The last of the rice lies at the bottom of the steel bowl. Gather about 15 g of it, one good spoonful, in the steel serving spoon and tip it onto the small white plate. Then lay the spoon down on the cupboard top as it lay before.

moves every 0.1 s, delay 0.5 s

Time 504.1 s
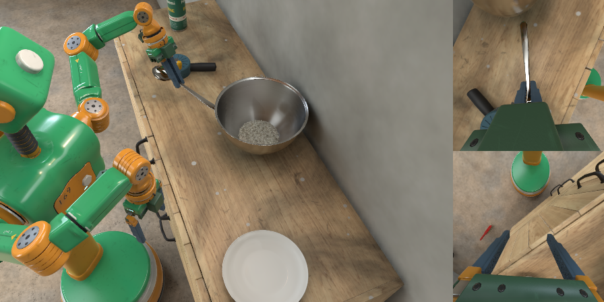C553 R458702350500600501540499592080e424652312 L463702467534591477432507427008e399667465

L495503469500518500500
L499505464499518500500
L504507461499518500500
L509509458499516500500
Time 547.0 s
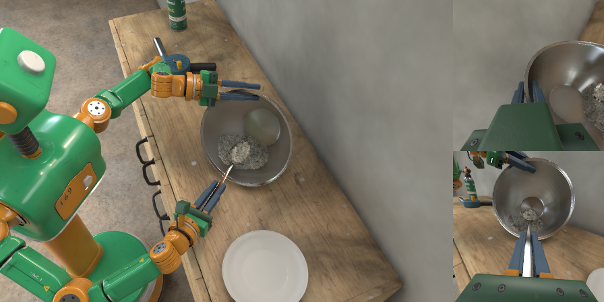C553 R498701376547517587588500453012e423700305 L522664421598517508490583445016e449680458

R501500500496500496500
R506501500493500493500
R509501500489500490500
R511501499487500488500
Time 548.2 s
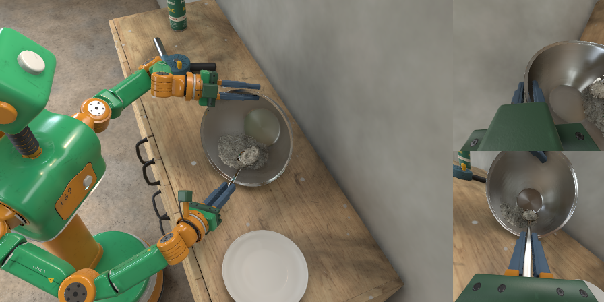C553 R506703377551529581584465459012e428694310 L522664421598517508490583445016e449680458

R488505510498499497500
R480505511501501501500
R475503511502501504500
R472500511502500505500
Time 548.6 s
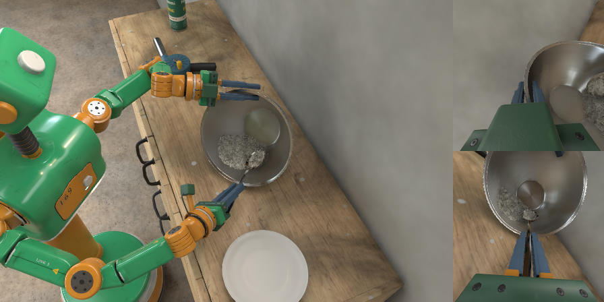C553 R511705377555533577576442470012e430693314 L522664421598517508490583445016e449680458

R472497511503500506500
R472495510506500508500
R474494509508501511500
R477493509509502513500
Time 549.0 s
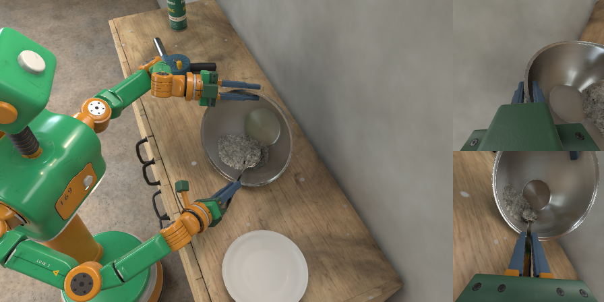C553 R506708382557533576574439471012e428695310 L522664421598517508490583446016e449680458

R480493508510502515500
R482492507511501516500
R485492506511501515500
R487493505511501515500
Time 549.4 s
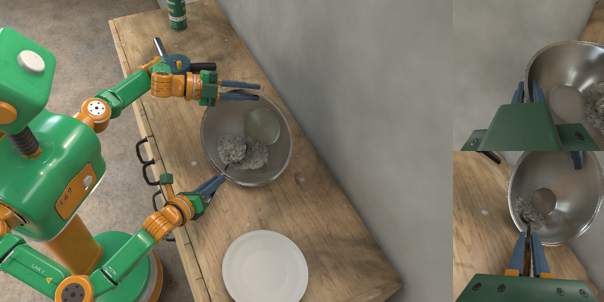C553 R496706386554533577579449466012e426694304 L522664421598517508489583446016e449680458

R488493505512501515500
R488494505512501515500
R489495504512501514500
R490495503512501514500
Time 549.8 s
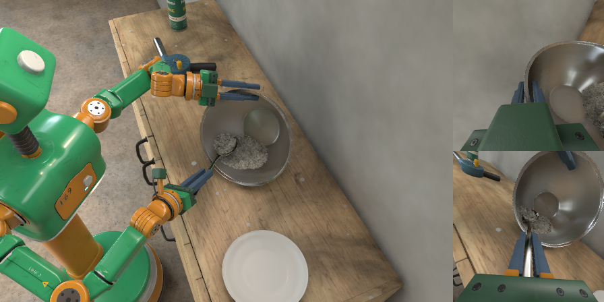C553 R488703389550533580586473457012e425694303 L522664421598518507489583446016e449680458

R491496503512500514500
R491497503512500514500
R493499501512500513500
R496501499512500511500
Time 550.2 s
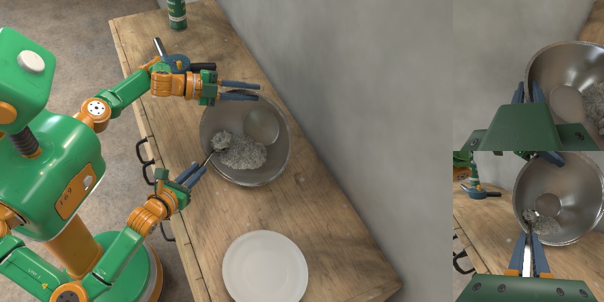C553 R485701390546530584587501452012e424696303 L522664421598518507488583446016e449680458

R502505494510499506500
R508508489507499501500
R513508485503500495500
R515507484499501491500
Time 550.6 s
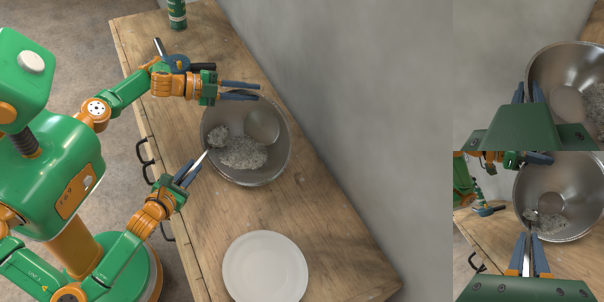C553 R482699391542523588583528452012e422699303 L522664421598518507489583446016e449680458

R515504485495501487500
R514501486492501485500
R515498485491502484500
R515495484491502485500
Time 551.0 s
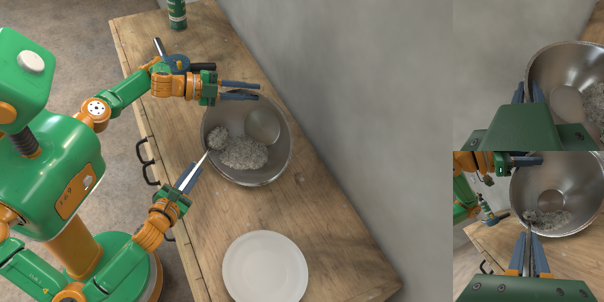C553 R484702388539515591582540458012e420706305 L522664421598517508490583445016e449680457

R513493485492501488500
R511492488494500491500
R506494493497501495500
R501497497499501498500
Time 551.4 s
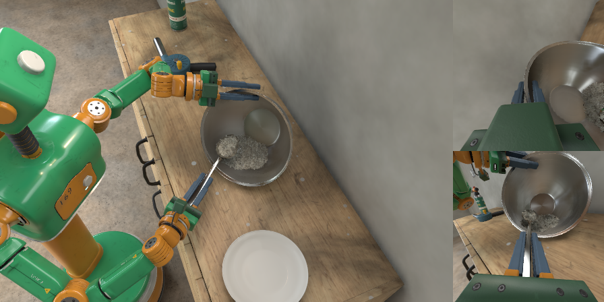C553 R492704382543514589587520455012e421706307 L522664421598517508490583445016e449680458

hold
hold
hold
R498500500
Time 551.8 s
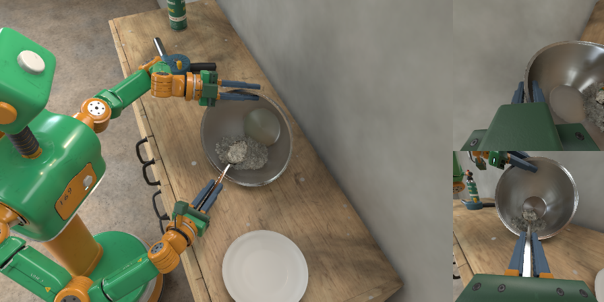C553 R498701376546517587588501453012e423703307 L522664421598517508490583445016e449680458

R497501503501500505500
R496502506501501511500
R495503509502502515500
R494504510503502517500
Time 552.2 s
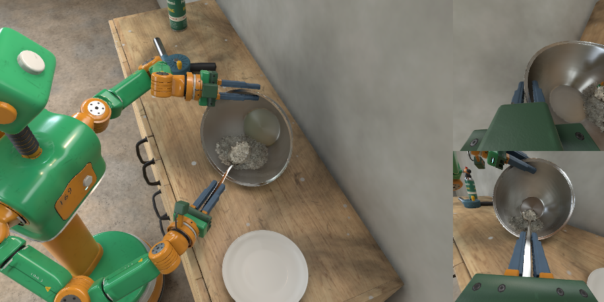C553 R498701376547517587588500453012e423703307 L522664421598517508490583445016e449680458

R494505510503502518500
R494504510503503517500
R494505511504504517500
R493507512506504517500
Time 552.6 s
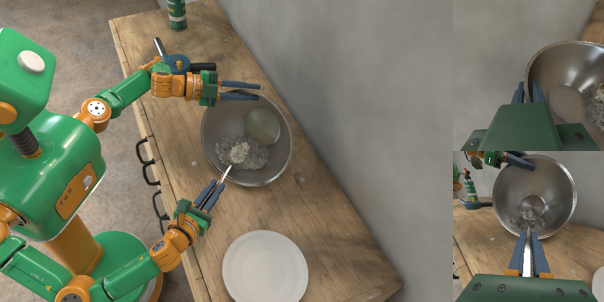C553 R497702378546521586587510452012e424701307 L522664421598517508490583445016e449680458

R494507511507504515500
R496507508507505513500
R503506503505506509500
R509505498503507505500
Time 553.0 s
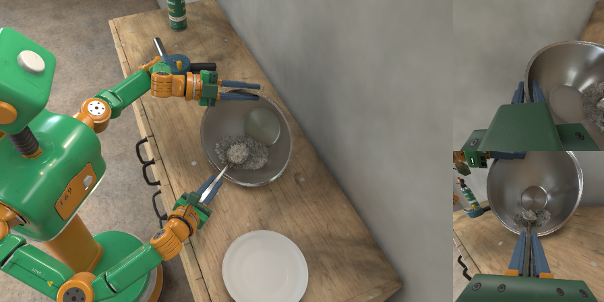C553 R496704383542530586579534449012e426697308 L522664421598517508490583445016e449680458

R513502494500507501500
R516498491498506498500
R517494490496505495500
R516492489495504492500
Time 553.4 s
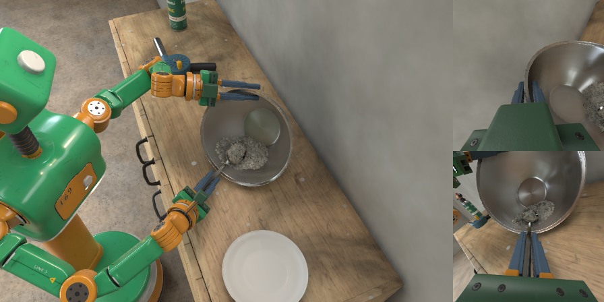C553 R495708387541531586566555449012e427698310 L522664421598517508490583446016e449680458

R515492489493502489500
R513492489491501487500
R512493490489500485500
R510493490489499485500
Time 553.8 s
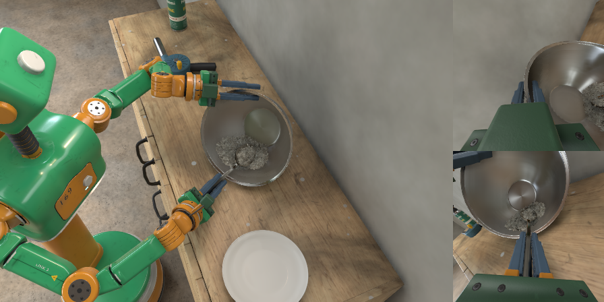C553 R501708385549532581560555443012e428696311 L522664421598517508490583445016e449680458

R508492491489498485500
R507492491488499485500
R506492492488498485500
R505492493489498485500
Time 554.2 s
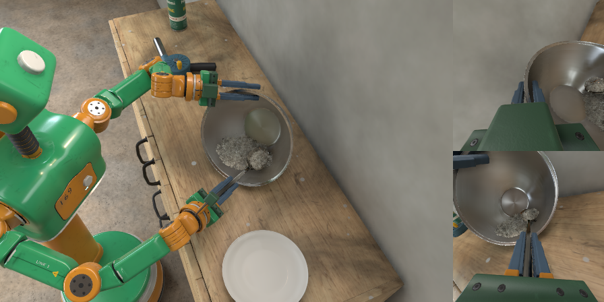C553 R508705380556532576567537435012e429694312 L522664421598517508490583445016e449680458

R504493494490498485500
R503495494490498484500
R502497494491497484500
R501500494493497485500
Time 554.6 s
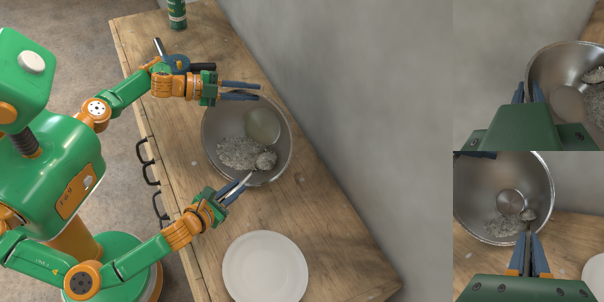C553 R512703377561532572574510433012e430691312 L522664421598517508490583445016e449680458

R496503496497496488500
R490505498501496492500
R483506500505496497500
R478506502508496502500
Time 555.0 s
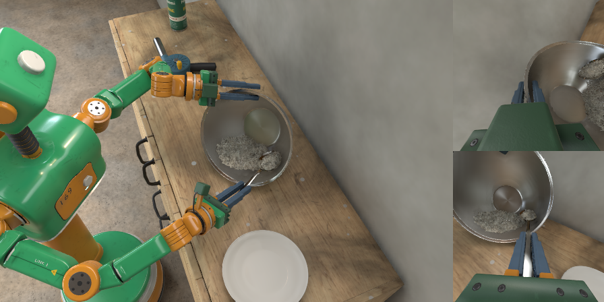C553 R515700374566529570575482436012e429692312 L522664421598517508490583445016e449680458

R476502504509495508500
R477497504510495512500
R480495503509496512500
R483495502507497510500
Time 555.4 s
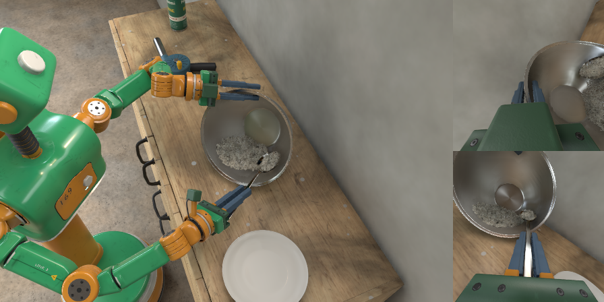C553 R513702373566520573575469441012e426699310 L522664421598517508490583445016e449680458

R489497501504498506500
hold
hold
hold
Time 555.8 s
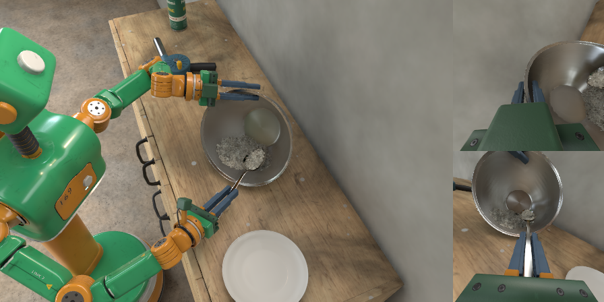C553 R505703374559518579581486443012e423701306 L522664421598517508490583445016e449680458

hold
hold
R501500501496499496500
R504502501491497493500
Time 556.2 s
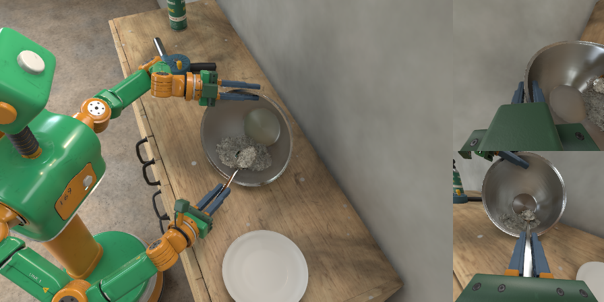C553 R502702374555519581583495445012e423701305 L522664421598517508490583445016e449680458

R506503501488497492500
R506503502486497490500
R506503502486496489500
R507504502486496489500
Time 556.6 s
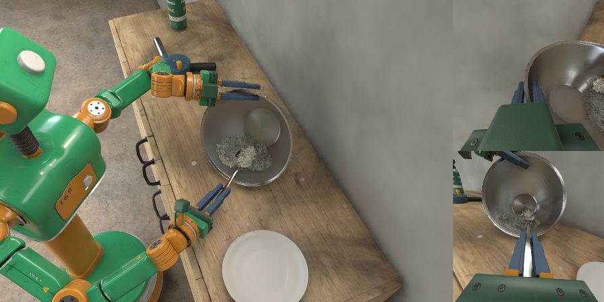C553 R502702374555519581583494445012e423701305 L522664421598517508490583445016e449680458

R507506503487496489500
R506508504488497488500
R501508505490498489500
R494508507492498491500
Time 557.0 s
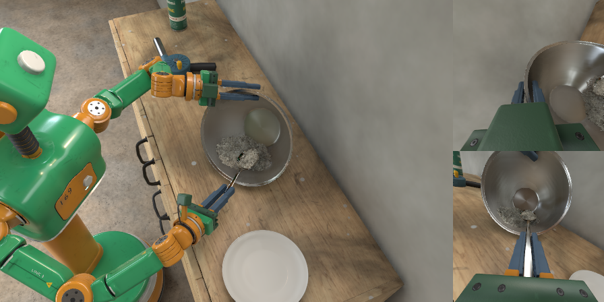C553 R505704376554527579584473452012e426697308 L522664421598517508490583445016e449680458

R486507508
R479503511499499498500
R475500512501499501500
R474497512503500504500
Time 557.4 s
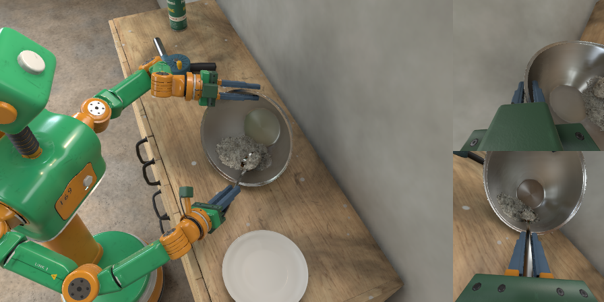C553 R509707377555533577579451464012e428696312 L522664421598517508490583445016e449680458

R474495512505500507500
R475494512507500509500
R478493510509501512500
R480493509511501514500
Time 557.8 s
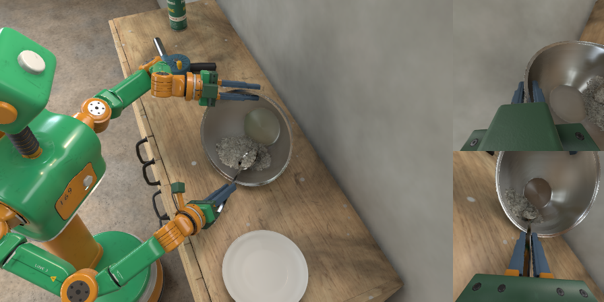C553 R503709381557533575576444467012e426697308 L522664421598517508490583446016e449680458

R482493508511501515500
R485493507510501515500
R487493506511500514500
R487493506512500514500
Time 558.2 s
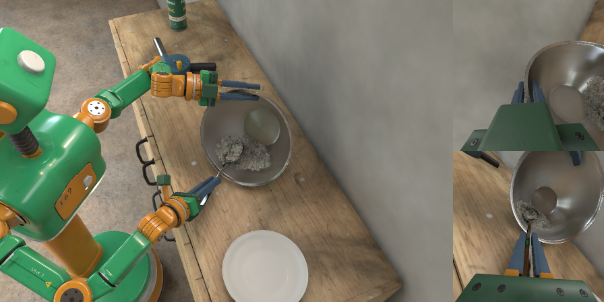C553 R493708386555533577581456461012e424698305 L522664421598518507489583446016e449680458

R488493505512500514500
R489494504511500514500
R490496504511500514500
R491496504511499514500
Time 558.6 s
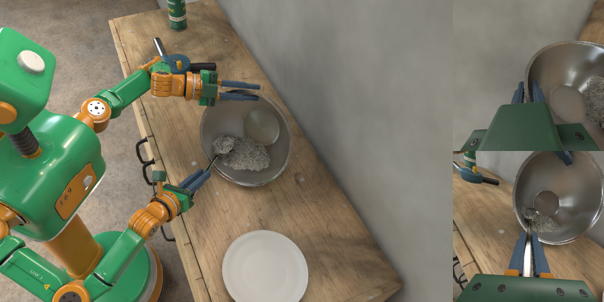C553 R487705389550532580586481453012e423699304 L522664421598518507489583446016e449680458

R491496503512499514500
R492498502512500514500
R494499501512499513500
R496500499512499511500
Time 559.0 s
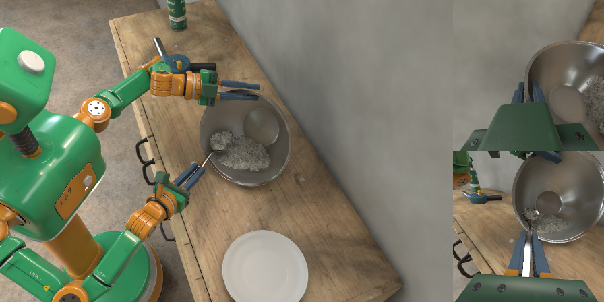C553 R484702391546528584586508450012e422701304 L522664421598518507488583446016e449680458

R502503494511499508500
R508505489509499505500
R512505486505500499500
R513504486501501494500
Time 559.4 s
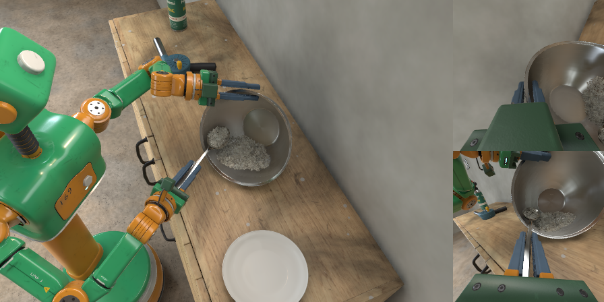C553 R481701392541522589582535454012e421704305 L522664421598518507489583446016e449680458

R513503487496502490500
R512502488492502487500
R510500489490502485500
R510499489490502484500
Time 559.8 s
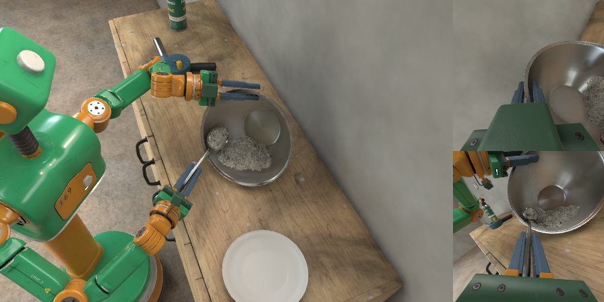C553 R484703389537512592578550462012e419709308 L522664421598517508490583445016e449680457

R511496487490501485500
R513493486490501486500
R512491487491501488500
R510492489493501490500
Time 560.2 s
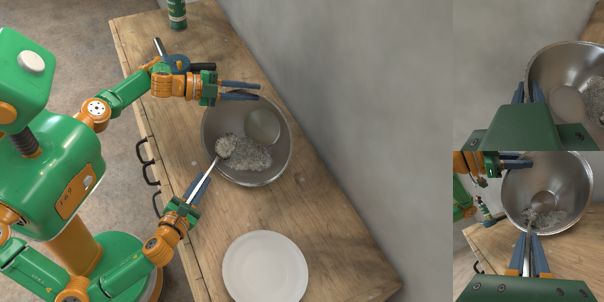C553 R490704383541513590584534457012e420708308 L522664421598517508490583445016e449680458

R505495493496501494500
R500497498
hold
hold
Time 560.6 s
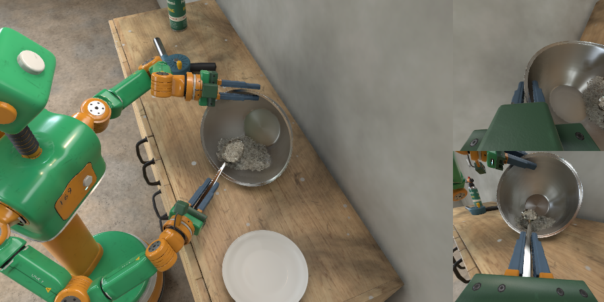C553 R496703378545517587588508453012e422705307 L522664421598517508490583445016e449680458

hold
hold
R497502502502500505500
R496506504503501511500
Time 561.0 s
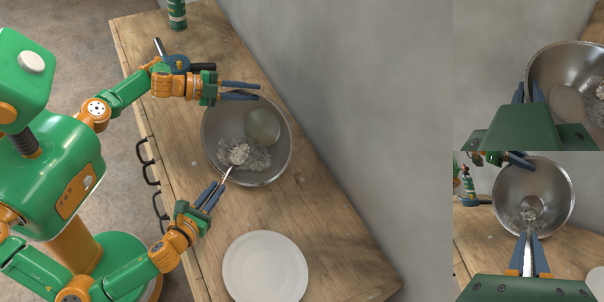C553 R498701376548519586588500452011e423703307 L522664421598517508490583445016e449680458

R496508506504502515500
R495509507504502516500
R495510508505503517500
R494511508505503518500
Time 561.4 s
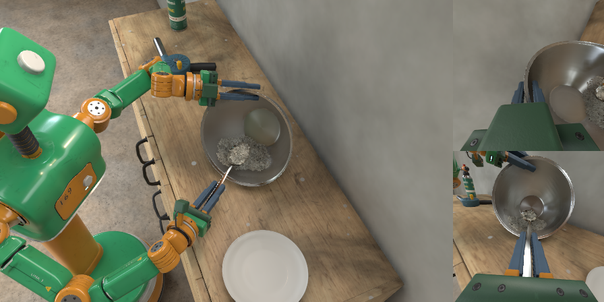C553 R498701376547519586588501452011e423703307 L522664421598517508490583445016e449680458

R494511508505504517500
R496510506505505515500
R500509502505506511500
R506506498504506507500
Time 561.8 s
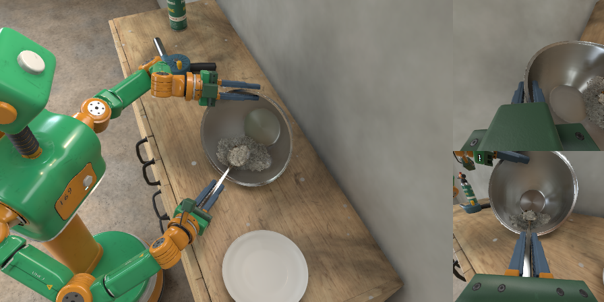C553 R497705379544525586584523450011e424702308 L522664421598517508490583445016e449680458

R511502494501507503500
R515499491499507500500
R516495490496506496500
R517492490494505493500
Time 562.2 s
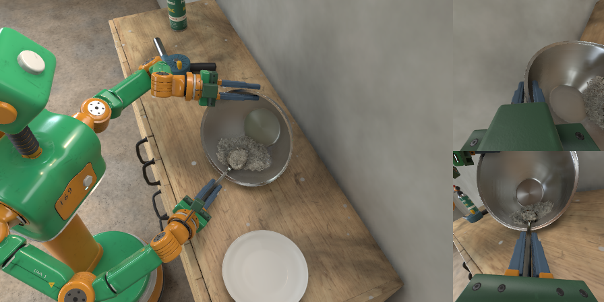C553 R496710382543529585572546448011e424703309 L522664421598517508490583445016e449680458

R516490490492503490500
R515489490490502488500
R514489491489501486500
R512490492489500485500
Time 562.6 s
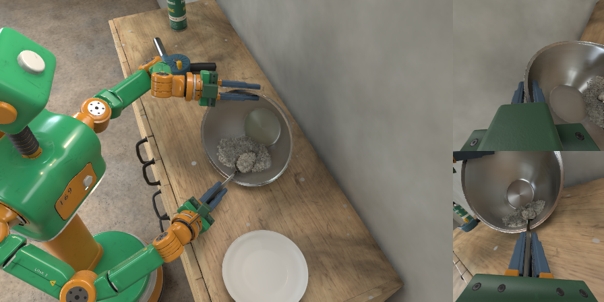C553 R501711380550529582565549442012e425701310 L522664421598517508490583445016e449680458

R510491493489499485500
R508493493489499484500
R507494494490499484500
R506495494490499484500
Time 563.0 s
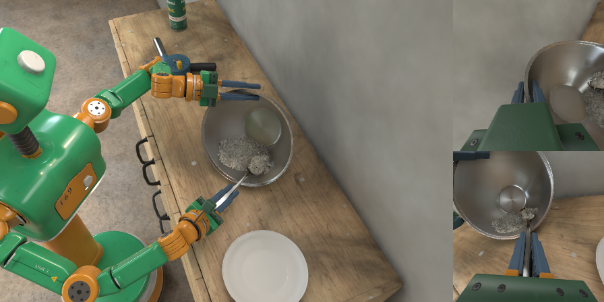C553 R509707376557532576569531435012e428697312 L522664421598517508490583445016e449680457

R505496494490499485500
R505497494490499484500
R504498495490499484500
R502500496491499485500
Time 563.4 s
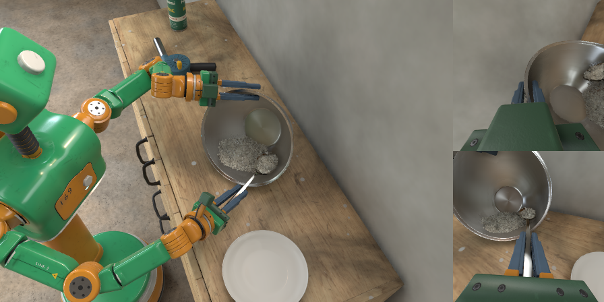C553 R513704374562530572575503434012e429696312 L522664421598516508491583445016e449680457

R497500498492498487500
R491500501493497490500
R486501504493496493500
R483503506493495496500
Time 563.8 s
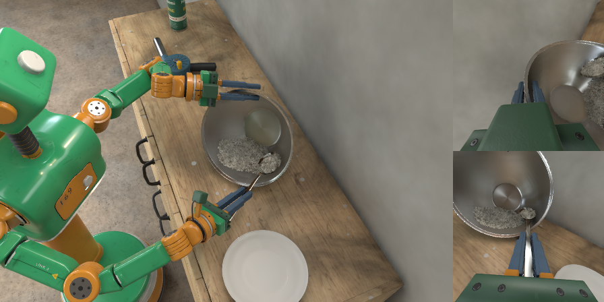C553 R516702371567524570574475438012e428697312 L522664421598517508490583445016e449680457

R486507506492495497500
R490511506491494498500
R491512507492494499500
R490512508493495499500
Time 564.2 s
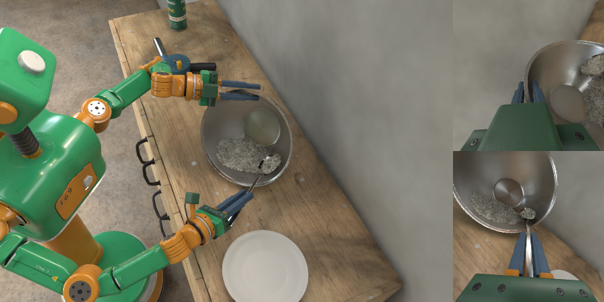C553 R515703371568521570570455445012e426699310 L522664421598517508490583445016e449680458

R486509509495495499500
R481506510498495501500
R478502511500496502500
R477500512501497503500
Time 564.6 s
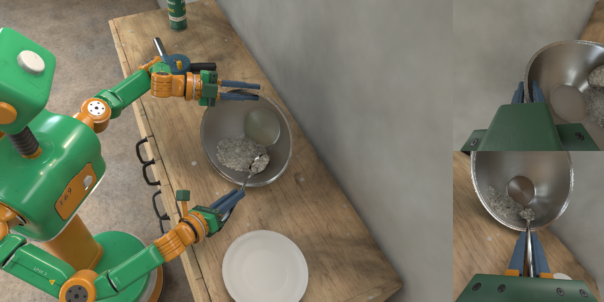C553 R510707374563528572573446457012e426699310 L522664421598517508490583445016e449680458

R476497513502498505500
R475495514504499506500
R476493513506500509500
R477492512508501512500
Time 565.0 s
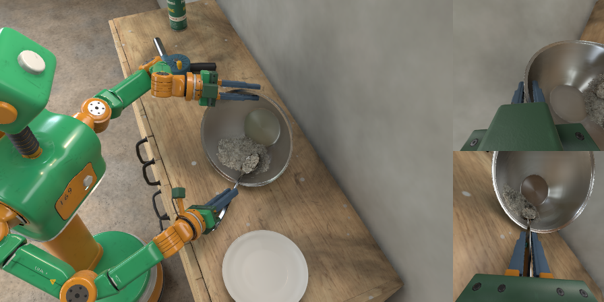C553 R505711378559532574575444465012e425700308 L522664421598517508490583446016e449680458

R480490511510501514500
R482490510511501515500
R484491509511500515500
R486492508512500515500
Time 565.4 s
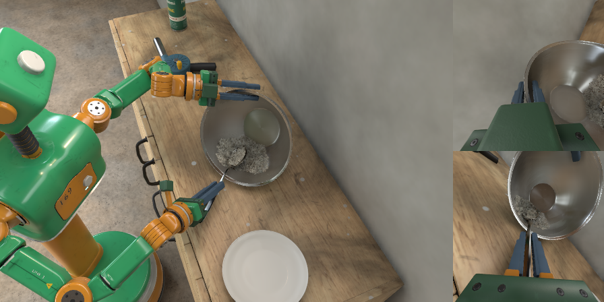C553 R495709383556532576579451463012e423701305 L522664421598518508489583446016e449680458

R488493507512501515500
R489494505512500514500
R489494504512500514500
R489495504512500514500
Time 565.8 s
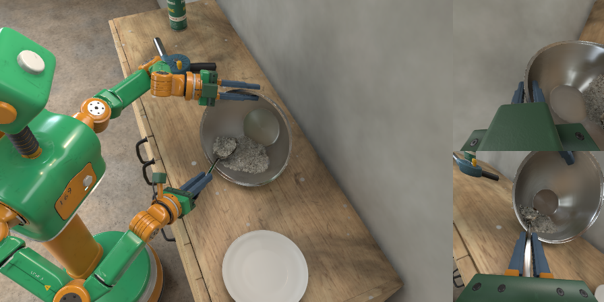C553 R488705388551532579586475455012e423701305 L522664421598518507489583446016e449680458

R490495504512499514500
R492497503512499514500
R494499501513499512500
R497500498512499510500
